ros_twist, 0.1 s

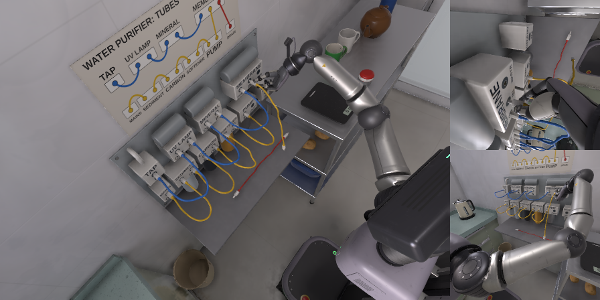R 633 -240 1140, 70 72 1, -7 9 -99, 1, tips 12 30 104, 13 51 106, 6 37 52, -8 36 47. Base. Camera 211 270 1786, 43 -31 -85, -75 -65 -15

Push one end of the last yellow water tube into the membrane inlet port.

twist: {linear: {x: 0.038, y: 0.000, z: 0.010}, angular: {x: 0.00, y: 0.00, z: 0.00}}
gripper: {position: 0.000}
thumb: {thumb_x: 0.000, thumb_y: 0.000, thumb_z: 0.000}
index: {index_x: 0.000, index_y: 0.000, index_z: 0.000}
middle: {middle_x: 0.000, middle_y: 0.000, middle_z: 0.000}
ring: {ring_x: 0.000, ring_y: 0.000, ring_z: 0.000}
cmd_vel: {linear: {x: 0.000, y: 0.000}, angular: {z: 0.00}}
